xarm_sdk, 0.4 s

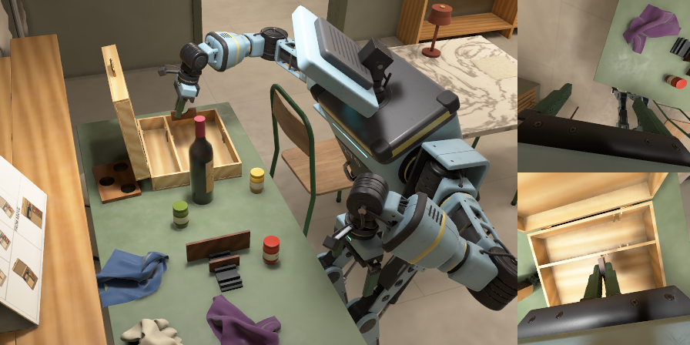R 479 -544 152, 31 -3 -95, -14 -99 -1, 7. L 400 381 284, 0 0 -100, 0 -100 0, 110. Base. Camera 958 1020 1192, -35 -70 -62, -90 43 3
right.set_servo_cartesian([479.0, -544.0, 151.6, -179.1, -17.9, -8.3])
right.set_gripper_position(57)
left.set_servo_cartesian([400.1, 381.1, 284.0, 179.8, -0.2, 0.0])
left.set_gripper_position(850)
base.move(0.0, 0.0, 0.0)

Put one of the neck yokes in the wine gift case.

right.set_servo_cartesian([535.1, -599.6, 131.7, -179.2, -19.8, -8.2])
right.set_gripper_position(0)
left.set_servo_cartesian([400.3, 381.1, 283.8, 179.8, -0.1, 0.0])
